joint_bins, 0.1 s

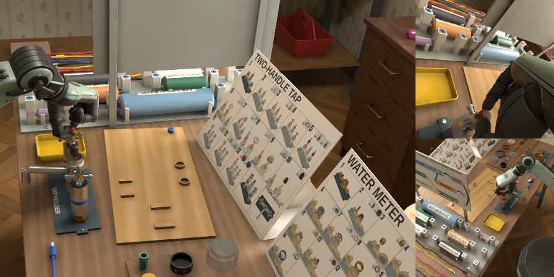R joints -16 -5 123 26 -87 -37, 442 213 146, 3 4 -100, 52 85 5, 5, tips 22 37 129, 24 70 131, 8 52 80, -14 49 72. Torso joints 757. Base. Camera 620 -978 929, 10 83 -55, 99 -6 9

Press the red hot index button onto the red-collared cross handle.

128 128 128 128 128 128 0 128 128 128 128 128 128 128 128 128 128 128 128 128 128 128 128
